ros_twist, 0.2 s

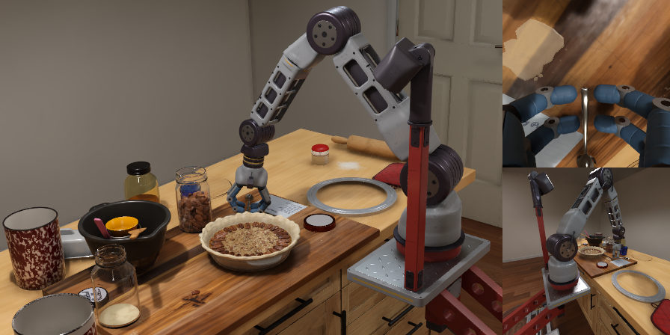R 783 120 28, 12 11 -99, 74 65 16, 16, tips 18 -16 130, 18 15 130, -18 16 130, -18 -15 130. Base. Camera -502 1414 890, 65 -67 -37, -73 -68 -5

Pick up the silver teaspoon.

twist: {linear: {x: 0.000, y: -0.001, z: -0.028}, angular: {x: 0.00, y: 0.00, z: 0.00}}
gripper: {position: 0.018}
thumb: {thumb_x: 0.000, thumb_y: 0.000, thumb_z: 0.000}
index: {index_x: 0.000, index_y: 0.000, index_z: 0.000}
middle: {middle_x: 0.000, middle_y: 0.000, middle_z: 0.000}
ring: {ring_x: 0.000, ring_y: 0.000, ring_z: 0.000}
cmd_vel: {linear: {x: 0.000, y: 0.000}, angular: {z: 0.00}}
